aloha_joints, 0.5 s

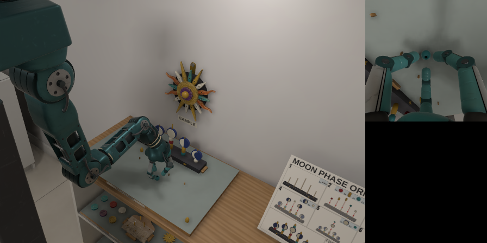R joints 3 4 96 -33 -77 -123, 440 -80 60, 0 0 -100, -51 86 -1, 30, tips 0 -23 153, 20 12 153, -20 12 153. Torso joints 803. Base. Camera -302 -552 952, 72 37 -58, 50 -86 8
[0.059, 0.074, 1.671, -0.579, -1.340, -2.152, 0.20, 0.000, -0.023, 0.153, 0.020, 0.012, 0.153, -0.020, 0.012, 0.153, 0.803, 0.000, 0.000, 0.000]

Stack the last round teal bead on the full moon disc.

[0.060, 0.083, 1.571, -0.589, -1.275, -2.108, 0.11, 0.000, -0.016, 0.153, 0.013, 0.008, 0.153, -0.013, 0.007, 0.153, 0.803, 0.000, 0.000, 0.000]
